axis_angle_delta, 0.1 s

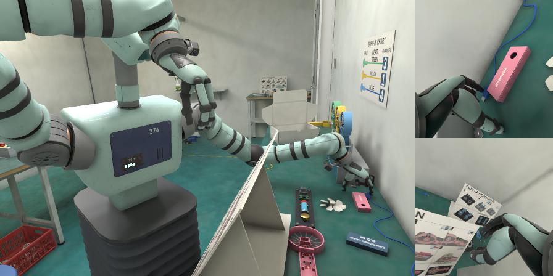R 431 -53 399, 0 0 -100, 99 -15 0, 35, tips 12 15 104, 18 63 106, 4 63 105. L 483 629 15, -5 17 -98, -95 -31 0, 49, tips 13 3 105, 13 -81 105, 5 -36 62. Base. Camera 759 -317 485, -73 63 -27, 67 74 -7

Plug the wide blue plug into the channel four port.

right position: 0.0 0.0 0.0; rotation: 0.83 -0.55 0.01 0.1; gripper: 3.5; thumb: 0.0 0.0 0.0; index: 0.0 0.0 0.0
left position: 0.2 0.1 0.7; rotation: -0.89 0.45 0.04 0.6; gripper: 3.5; thumb: 0.0 -1.1 -1.1; index: 0.0 1.2 -1.3; middle: 0.0 0.0 0.0
base: 0.0 0.0 0.0
